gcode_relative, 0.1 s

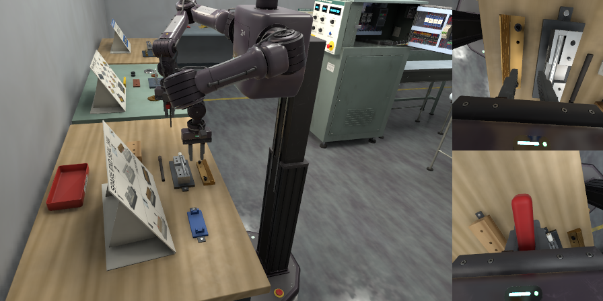R 358 -254 172, 0 -2 -100, -95 32 0, 17. L 283 -23 82, 0 0 -100, 100 0 0, 32. Base. Camera 478 1036 725, -25 -83 -49, -96 26 4

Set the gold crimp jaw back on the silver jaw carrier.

T1 G91 G1 X0.0 Y0.0 Z0.0 A0.0 B0.0 C0.0 S0.6
T2 G91 G1 X-9.9 Y1.6 Z-1.2 A0.0 B0.0 C0.0 S65.5
